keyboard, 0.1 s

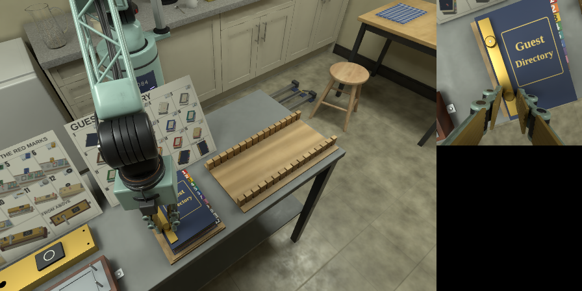R -171 671 317, 0 100 0, 99 0 14, 29. Base. Camera 1618, -3 74 67, 100 4 0

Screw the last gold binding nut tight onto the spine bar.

> x29
